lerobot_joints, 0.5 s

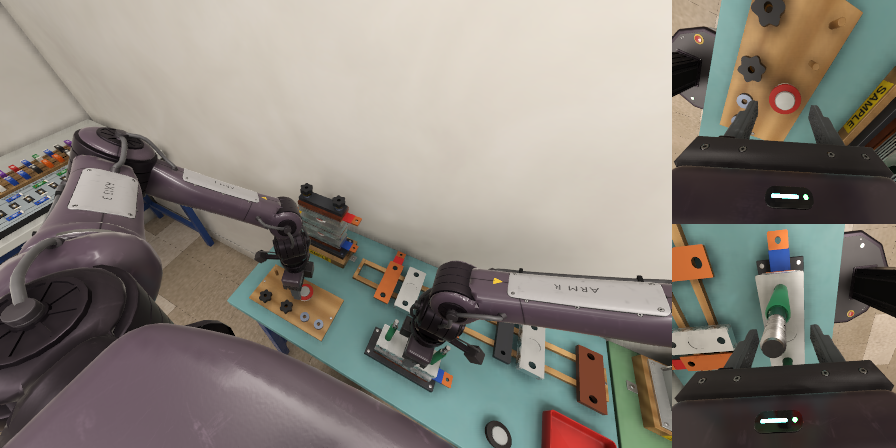R joints 91 15 -124 108 -58 -10 91, 350 -47 126, 0 -1 -100, -100 1 0, 68. L joints 83 61 -124 107 -52 -14 63, 371 295 86, 0 0 -100, 94 34 0, 67. Torso joints 873. Base. Camera 124 39 779, 56 31 -77, 48 -88 0
{"right_j1.pos": 90.6, "right_j2.pos": 14.8, "right_j3.pos": -124.1, "right_j4.pos": 108.2, "right_j5.pos": -57.6, "right_j6.pos": -9.7, "right_j7.pos": 90.8, "right_grip.pos": 62, "left_j1.pos": 83.1, "left_j2.pos": 60.6, "left_j3.pos": -123.9, "left_j4.pos": 107.2, "left_j5.pos": -51.9, "left_j6.pos": -14.2, "left_j7.pos": 62.7, "left_grip.pos": 61, "t1.pos": 873.4, "forward.pos": 0.0, "left.pos": 0.0, "turn_left.pos": 0.0}

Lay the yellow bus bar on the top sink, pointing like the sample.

{"right_j1.pos": 102.1, "right_j2.pos": 18.1, "right_j3.pos": -118.3, "right_j4.pos": 115.9, "right_j5.pos": -63.4, "right_j6.pos": -0.3, "right_j7.pos": 83.6, "right_grip.pos": 62, "left_j1.pos": 83.2, "left_j2.pos": 60.6, "left_j3.pos": -123.9, "left_j4.pos": 107.2, "left_j5.pos": -52.1, "left_j6.pos": -14.2, "left_j7.pos": 62.7, "left_grip.pos": 61, "t1.pos": 872.6, "forward.pos": 0.1, "left.pos": 0.0, "turn_left.pos": 0.0}
